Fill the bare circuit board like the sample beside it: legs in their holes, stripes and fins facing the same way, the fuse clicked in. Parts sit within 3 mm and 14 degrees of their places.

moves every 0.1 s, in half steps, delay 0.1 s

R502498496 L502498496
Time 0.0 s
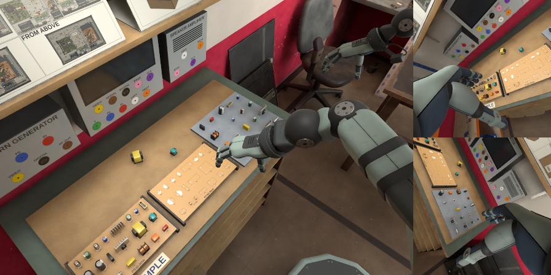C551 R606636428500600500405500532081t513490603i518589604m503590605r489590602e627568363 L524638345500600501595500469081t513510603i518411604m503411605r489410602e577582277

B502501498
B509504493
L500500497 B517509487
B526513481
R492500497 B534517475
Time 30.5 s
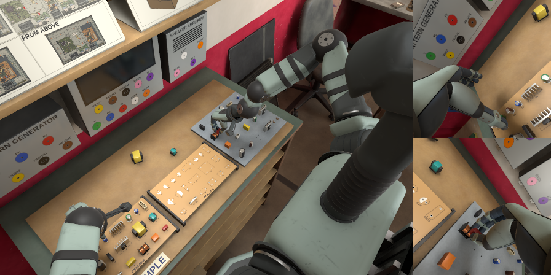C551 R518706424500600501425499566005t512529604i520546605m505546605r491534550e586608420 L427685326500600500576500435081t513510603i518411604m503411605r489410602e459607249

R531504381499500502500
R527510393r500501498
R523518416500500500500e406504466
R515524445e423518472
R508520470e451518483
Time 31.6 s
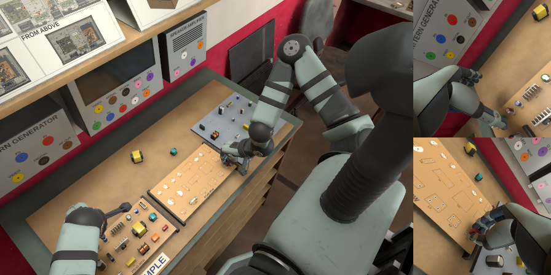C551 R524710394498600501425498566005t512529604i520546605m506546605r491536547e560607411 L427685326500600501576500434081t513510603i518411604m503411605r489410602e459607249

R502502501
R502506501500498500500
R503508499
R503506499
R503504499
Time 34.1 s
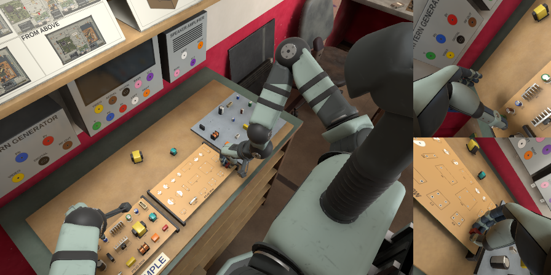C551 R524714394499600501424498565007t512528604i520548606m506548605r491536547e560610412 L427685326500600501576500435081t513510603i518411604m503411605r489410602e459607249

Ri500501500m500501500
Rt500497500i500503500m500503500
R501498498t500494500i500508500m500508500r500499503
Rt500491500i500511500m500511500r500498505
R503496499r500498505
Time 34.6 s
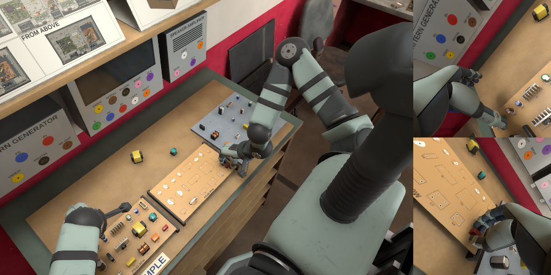C551 R524713394499600501424498565017t512523604i520553606m506553605r491535548e560610412 L427685326500600501576500434081t513510603i518411604m503411605r489410602e459607249

R503492499t500497500r500499505
R503480499m500501500r500500504
R504472502
R507470517
R514472536r500500501
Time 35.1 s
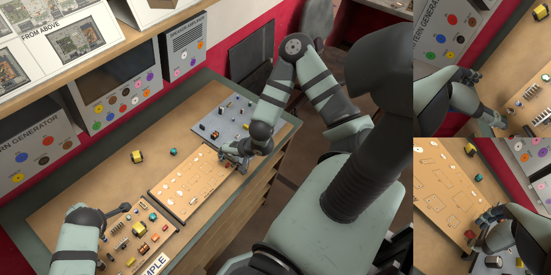C551 R524709395499600501424498565029t512519604i520560606m506560605r491534555e562606411 L427685326500600501576500434081t513510603i518411604m503411605r489410602e459607249

R522480564
R530488585
R534496599498500499500e651536533
R535502603e635544519
R533512593e599542508
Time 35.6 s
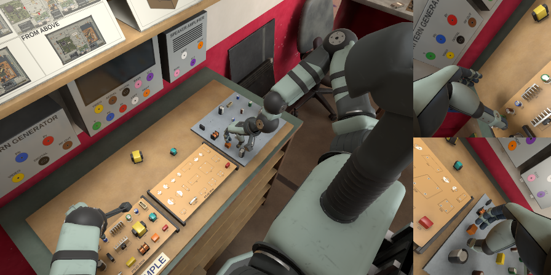C551 R531706416500600500425500566028t512519604i520560606m506560605r491534555e593608420 L427685327500600501576500434081t513510603i518411604m503411605r489410602e459607249

R525522577501500498500e558534504
R516528550
R510528525
R505518509
hold
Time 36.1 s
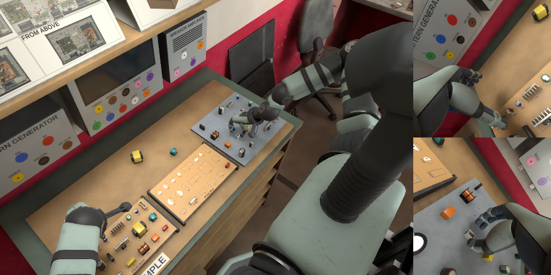C551 R537713431501600500425501566028t512519604i520560606m506560605r491534555e608617422 L427685327500600500576500435081t513510603i518411604m503411605r489410602e459607249

hold
hold
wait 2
R500498496
hold
hold
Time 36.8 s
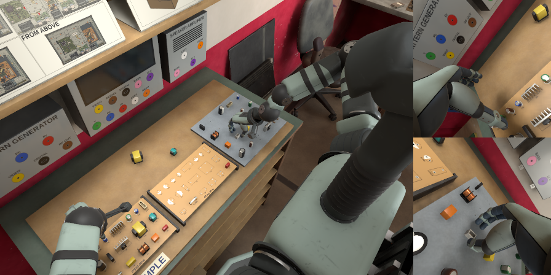C551 R536713430501600500425500566028t512519604i520560606m506560605r491534555e608617422 L427685327500600500576500435081t513510603i518411604m503411605r489410602e459607249

hold
R502506501500502500500t500504500i500496500m500496500
R502512501500504500500t500505500i500494500m500494500
R503514499t500505500i500494500
R503512499t500504500i500494500m500494500
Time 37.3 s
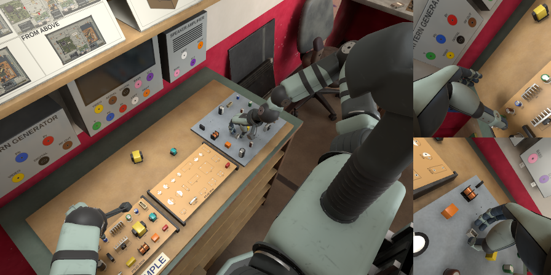C551 R536714430501600500426501567021t512522604i520556606m506555606r491534555e607618422 L427685327500600500576500435081t513510603i518411604m503411605r489410602e459607249

R503510499t500504500i500494500m500494500
R501506498t500504500i500494500m500494500
R501502498t500504500
Rt500505500
Rt501504499i499497499m500498499
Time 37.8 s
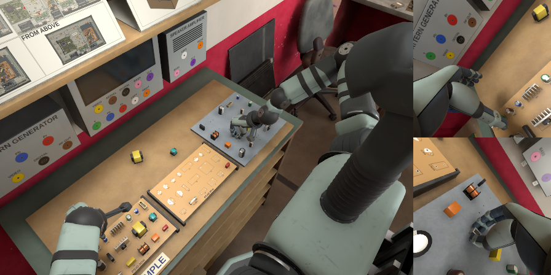C551 R536716430501600500426500567009t512527605i520548606m506548606r491534555e606619423 L427685327500600500576500434081t513510603i518411604m503411605r489410602e459607249

R503496499t501508497i499495498m499496497r500500498
R503484499t501511496i498493497m499494497
R500470496r500500497
R493460483i499494498m500494498
R481460466r500500498
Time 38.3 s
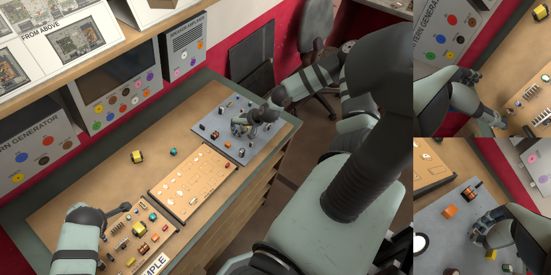C551 R536712430501600500426500567007t512528604i520547605m505547605r491534553e607617422 L427685327500600500576500435081t513510603i518411604m503411605r489410602e459607249

R465474439t502511496r500500498
R450486416
R442494403r500500498e365476486
R439498397e350480470
R441500396t501511497r500501498e342478446
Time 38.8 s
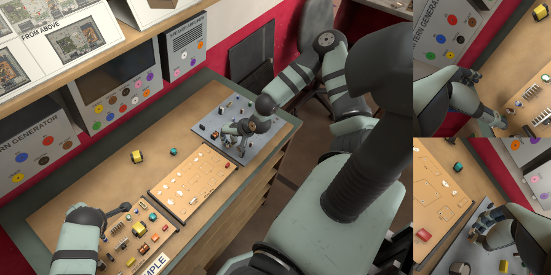C551 R524707410500600501426500567007t512528604i520547605m506547605r492534550e586609420 L427685327500600500576500435081t513510603i518411604m503411605r489410602e459607249

R441500396499500502500e347484426
R439498395e360492413
R439498397502500501500r500501498e379500406
R439498397
R439498395
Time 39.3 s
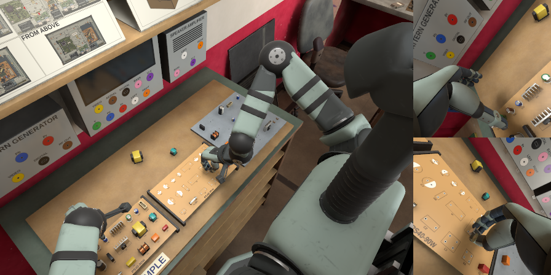C551 R506707383499600501425499566007t512528604i520547605m506547605r491535548e547605400 L427685326500600500576500435081t513510603i518411604m503411605r489410602e459607249

R442498399499500502500
R442500399
R446502410501498503500e457524424
R455506423
R471512446
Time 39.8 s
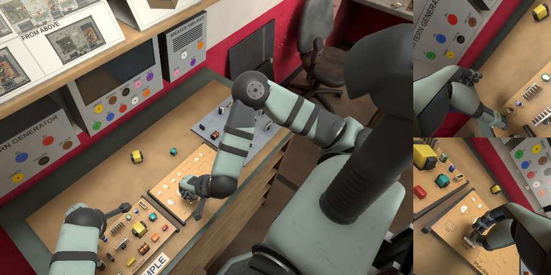C551 R490707356498600502425498566007t512528604i520547605m506547605r491536547e529609375 L427685326500600501576500435081t513510603i518411604m503411605r489410602e459607249

R483516467499500502500e484530479
R493512488e491524496
Re497510501
hold
hold
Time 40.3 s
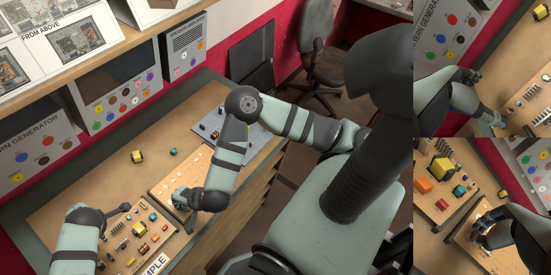C551 R486710350498600501425497566007t512528604i520547605m506547605r491536547e525614368 L427685327500600500576500434081t513510603i518411604m503411605r489410602e459607249

R503498499
hold
R504498500
R505498503
hold
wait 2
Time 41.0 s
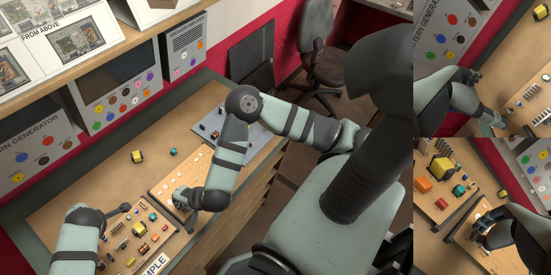C551 R486710350498600501425497566007t512528604i520547605m506547605r491536547e525614368 L427685326500600501576500435081t513510603i518411604m503411605r489410602e459607249

R503500499500502500500
R502504501500506500500
R502506501500508500500
R502506501
R502506501
R502504501
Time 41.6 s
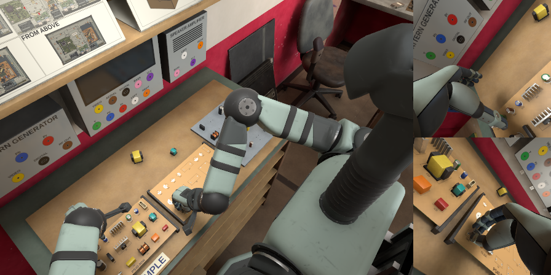C551 R486711350498600501427497569007t512528604i520547605m506547605r491536547e525615367 L427685326500600501576500434081t513510603i518411604m503411605r489410602e459607249

R502502501
hold
R503500499
R504500497e498514508
hold
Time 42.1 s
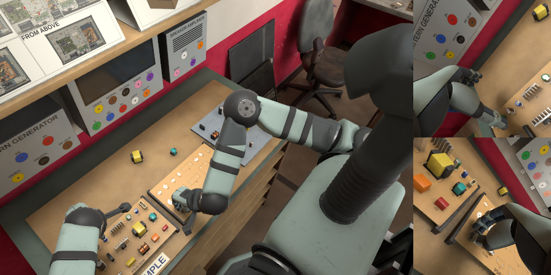C551 R486712351498600501427497569007t512528604i520547605m506547605r491536547e525616367 L427685326500600501576500434081t513510603i518411604m503411605r489410602e459607249

R504500502
R504500502
R503502499
R503504499
R503504499
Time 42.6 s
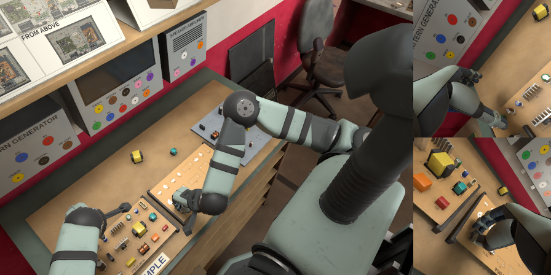C551 R486713350498600502427497569007t512528604i520547605m506547605r491536547e524618368 L427685326500600501576500434081t513510603i518411604m503411605r489410602e459607249

R503504499
hold
hold
hold
R502498501t501506498i499497499m500497498
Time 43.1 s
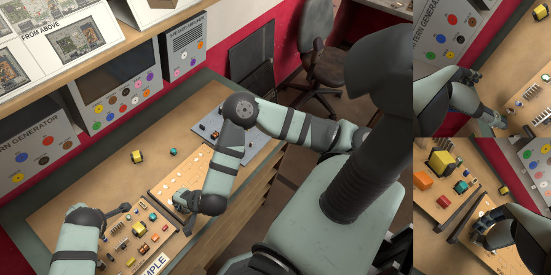C551 R486714350498600502427497569007t512528604i520547605m506547605r491536547e524618368 L427685326500600501576500434081t513510603i518411604m503411605r489410602e459607249

R502496501t501500500i500499500m500499500
Rt500499500i500501500m500501500
hold
Rt500499500i500501500m500501500
Ri500502500m500502500
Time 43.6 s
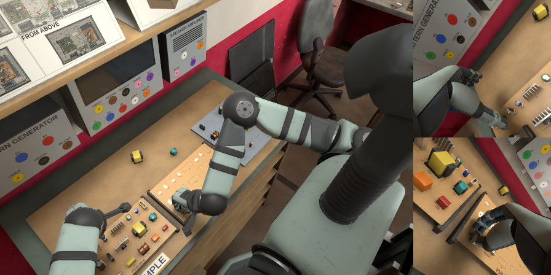C551 R486713350498600501427497569010t512526604i520548606m506549606r491536547e524618368 L427685326500600501576500435081t513510603i518411604m503411605r489410602e459607249

Rt500495500i500505500m500505500
Rt500492500i500510500m500510500r500499504
R503496499t500490500i500512500m500512500r500498506
R503490499t500492500i500510500m500510500r500499506
R504480500r500500505
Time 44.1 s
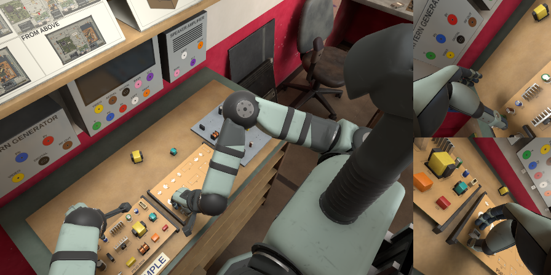C551 R486713350498600501427497569030t512517605i520559606m506560606r492534551e524618368 L427685326500600501576500435081t513510603i518411604m503411605r489410602e459607249

R502472505t501499500r500500503
R497474525500498500500
R493482552500496500500
R487488582498492499500
R483494605498490499500
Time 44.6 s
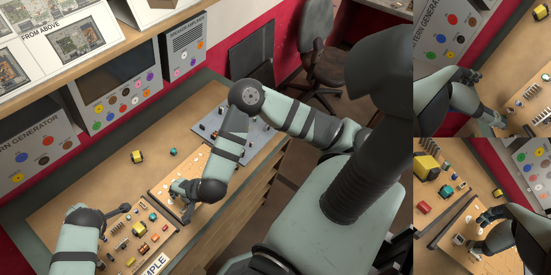C551 R484707358498600501426498567036t513515604i520563606m506564606r492534555e527613374 L427685326500600501576500434081t513510603i518411604m503411605r489410602e459607249

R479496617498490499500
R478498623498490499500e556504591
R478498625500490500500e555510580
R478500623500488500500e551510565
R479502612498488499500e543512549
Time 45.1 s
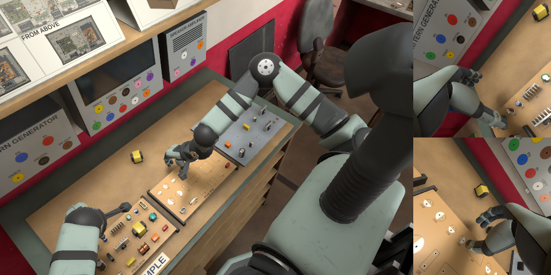C551 R478707391500600500420499560036t513515604i520563606m506564606r492534555e541612397 L427685326500600501576500434081t513510603i518411604m503411605r489410602e459607249

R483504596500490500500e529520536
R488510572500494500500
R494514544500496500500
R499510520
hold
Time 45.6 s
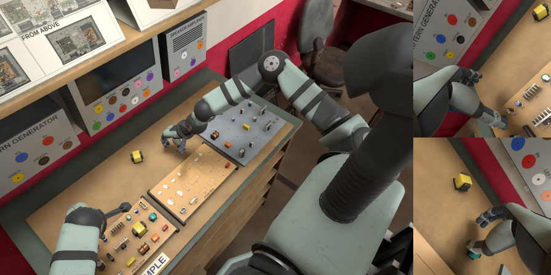C551 R475710411501600499416501555036t513515604i520563606m506564606r492534555e548616406 L427685326500600501576500434081t513510603i518411604m503411605r489410602e459607249

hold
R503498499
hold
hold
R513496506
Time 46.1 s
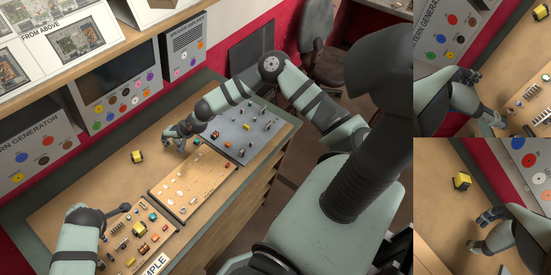C551 R475710411500600500416501555036t513515604i520563606m506564606r492534555e549616406 L427685326500600501576500434081t513510603i518411604m503411605r489410602e459607249

R528492516
R549492528500498500500
R567494537500496500500
R573498542
R573502542500498500500
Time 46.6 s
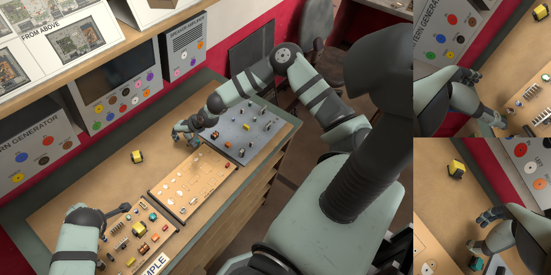C551 R488709419501600500415501553036t513515604i520563606m506564606r492534555e560613413 L427685326500600501576500434081t513510603i518411604m503411605r489410602e459607249

R556506531500498500500
R537508520500498500500
R518506509
hold
hold
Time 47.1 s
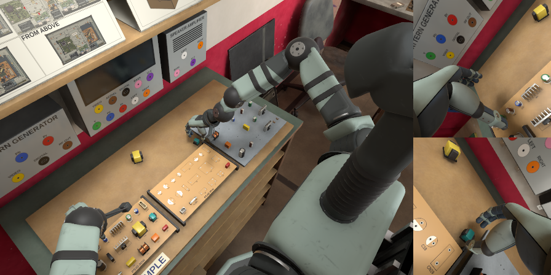C551 R496711424500600500415501552036t513515604i520563606m506564606r492534555e568613417 L427685327500600501576500435081t513510603i518411604m503411605r489410602e459607249

R503498499
R503500499t500502500i500497500m500498500
R502508501i499498500
R504518502500498500500t500507499i499496499m499496499r500500499
R504522502t500503500i500498500m500497500r500500501
R502522501t500503500i500498500m500498500r500500501
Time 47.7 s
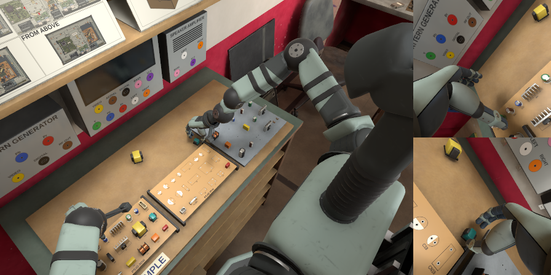C551 R496713424501600500414501552031t513518604i520561605m506561605r492534555e567614417 L427685326500600501576500434081t513510603i518411604m503411605r489410602e459607249

R501514498t500499500i501500500
R503508499
hold
Rt499496501
Ri499500500
Rt498495501
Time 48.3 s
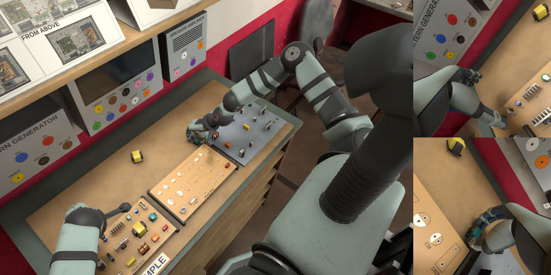C551 R496716424501600500414501552026t514521604i520560605m506560605r492534556e566616417 L427685326500600501576500435081t513510603i518411604m503411605r489410602e459607249

Rt499498501i500499500m500498500
R504502500t499503500i500496500m500495500
R504504500t499504500m500495500
Rt499504500i500496500m500495500e503510504
Rt499503500i500496500m500495500
R503498499t499498500i500496500m500499500
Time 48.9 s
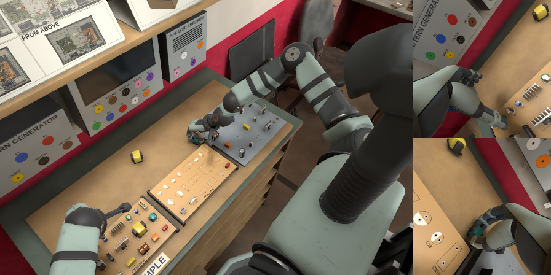C551 R496717424501600500414501552018t513524605i520555605m506554606r492534556e566617417 L427685326500600501576500434081t513510603i518411604m503411605r489410602e459607249

Rt500502499i499500500m500498499
Rt500507498i499498499m500496498r500500499
R503496499t500510498i499497499m499495498r500500497
R503484499
R504470497
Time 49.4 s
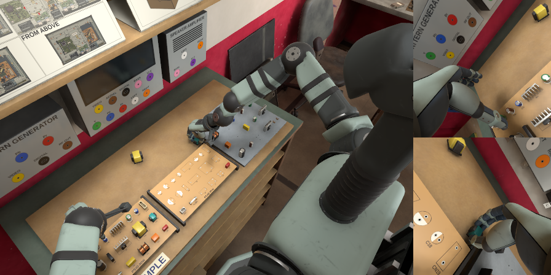C551 R497716424501600500414501552016t513525604i519554605m505554605r492534554e567617417 L427685326500600501576500434081t513510603i518411604m503411605r489410602e459607249

R513462486502504501500i500496499m500495498r500500498
R527464471502508501500t500509497r500500498
R546474451501512503500r500500498
R558486435501516503500r500500498
R563496430501516503500i499495499m500494498r500500498
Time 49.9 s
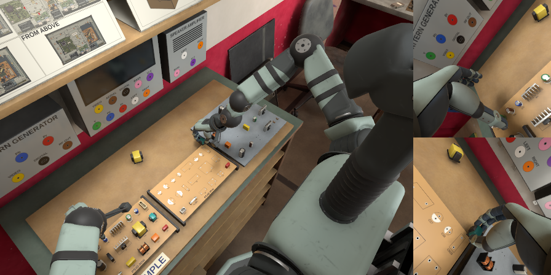C551 R504708416499600501418499558016t513526604i520554605m505554605r492534551e571610417 L427685326500600501576500434081t513510603i518411604m503411605r489410602e459607249

R555502438502514501500t500510497r500501498e480494490
R542506454500512500500t501511497r500501498
R527508471500508500500r500501498
R513506486i500495498
R507502495t501512496m500493497r500501499
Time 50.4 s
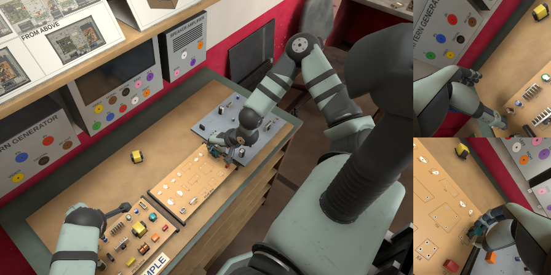C551 R514709403498600502424497565016t513526604i519554605m505553605r492535548e567608414 L427685326500600501576500435081t513510603i518411604m503411605r489410602e459607249

hold
hold
hold
R500502500500498500500
R501504498500494500500
R503506499
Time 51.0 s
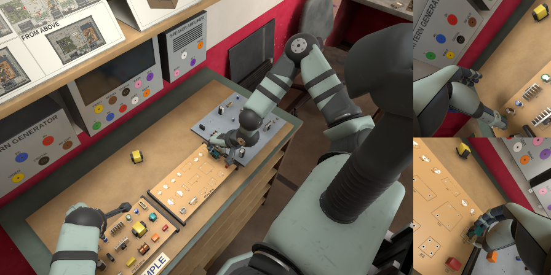C551 R514710403498600502424498565015t513526604i520554605m506553605r492536547e566608414 L427685326500600501576500434081t513510603i518411604m503411605r489410602e459607249

R504508500
R503506499
R503504499
R501502498
R500500500
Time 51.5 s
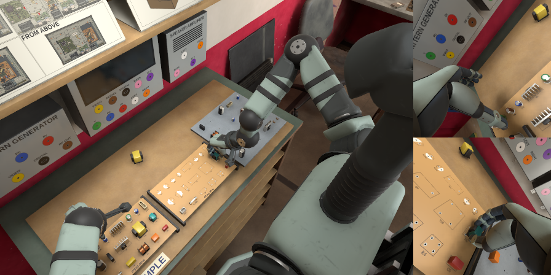C551 R514712403499600502423498564015t513526604i520554605m506553605r492536547e566610415 L427685326500600501576500435081t513510603i518411604m503411605r489410602e459607249

R501500498
R504500497
hold
R504500500
hold
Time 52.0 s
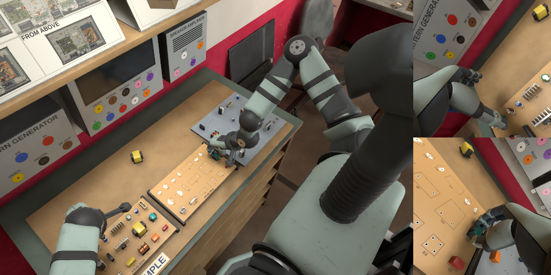C551 R514712403499600502423498563015t513526604i520554605m506553605r492536547e566610415 L427685326500600501576500434081t513510603i518411604m503411605r489410602e459607249

R502502501
R500504500
R503506499
hold
R503500499
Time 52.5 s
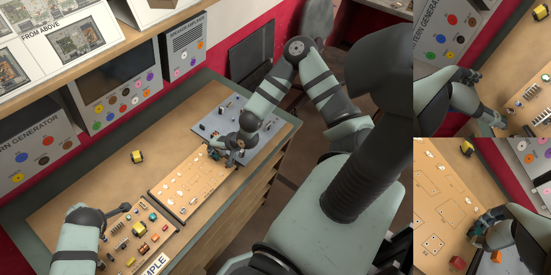C551 R515713403498600502423498564015t513526604i520554605m506553605r492536547e566611415 L427685326500600501576500434081t513510603i518411604m503411605r489410602e459607249

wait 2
Rt500506499i500497500m499497499
R503498499t500501500i500499500m500499500
Rt500499500i500501500m500501500
R503498499
Rt500499500i500501500m500501500
Ri500501500m500501500
Rt500496500i500504500m500505500
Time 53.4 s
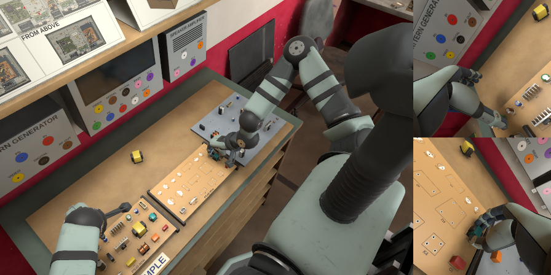C551 R515713403499600502423498564019t513524604i520556605m506555606r492536547e566611415 L427685326500600501576500434081t513510603i518411604m503411605r489410602e459607249

R500498500m500504500
R500496500m500504500r500499502
R503490499t500498500r500499504
R503480499r500499504
R503472504r500499505
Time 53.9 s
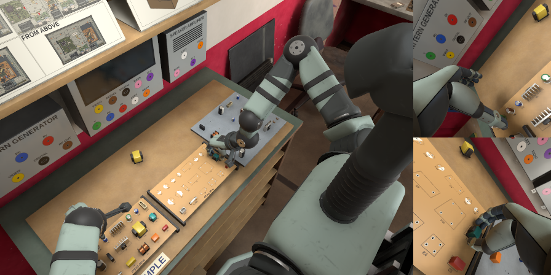C551 R515712403499600502423498563028t513520604i520560605m506560606r492535550e567609415 L427685326500600501576500434081t513510603i518411604m503411605r489410602e459607249

R507470521t500499500r500499504
R512472548r500499503
R519480580r500500502
R525488605498502499500e601520531
R529494620e597524525
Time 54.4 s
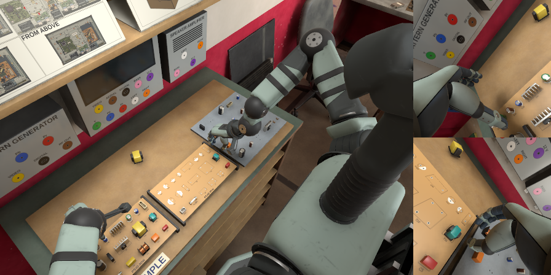C551 R517705413499600502423498564029t513519604i520560605m506561606r492534555e579606418 L427685326500600501576500434081t513510603i518411604m503411605r489410602e459607249

R531496624
R529498625500502500500
R529500625
R529500625
R528502622501502498500
